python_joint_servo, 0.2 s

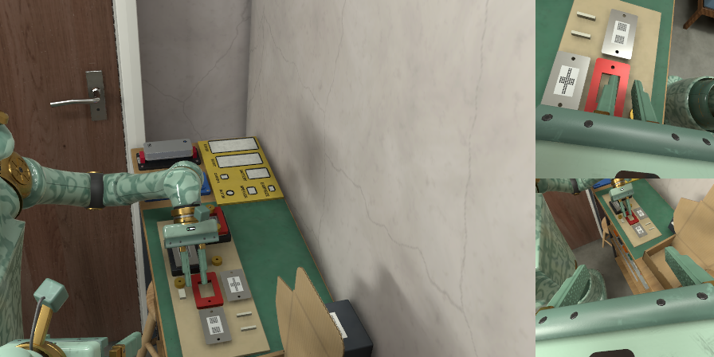R joints 76 54 0 123 -99 124 -54, 368 -223 342, 19 78 -59, 98 -12 17, 110. L joints 41 46 -18 117 -126 102 -67, 484 188 46, 14 -66 -73, -98 -21 0, 22. Torso joints 221. Base. Camera 530 -745 970, 8 81 -58, 100 -5 6
right.servo_j([1.333, 0.936, 0.006, 2.152, -1.729, 2.159, -0.940])
right.gripper.move(0.110)
left.servo_j([0.710, 0.804, -0.321, 2.040, -2.194, 1.784, -1.176])
left.gripper.move(0.022)
torso.move(0.221)
base.move(0.000, 0.000, 0.000)

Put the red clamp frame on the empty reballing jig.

left.servo_j([0.706, 0.806, -0.330, 2.034, -2.199, 1.779, -1.180])
